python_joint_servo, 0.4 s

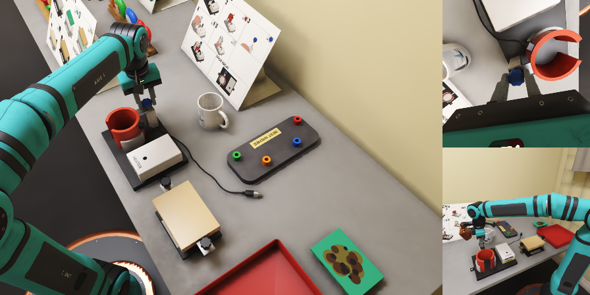R joints -58 -10 114 0 77 -41, 319 408 126, 0 0 -100, -99 -15 0, 32. Camera 344 -357 867, 15 58 -80, 96 -29 -2
arm.servo_j([-1.009, -0.181, 1.985, -0.005, 1.336, -0.708])
arm.gripper.move(0.032)

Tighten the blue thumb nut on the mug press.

arm.servo_j([-1.007, -0.180, 1.984, -0.003, 1.337, 0.304])
arm.gripper.move(0.001)
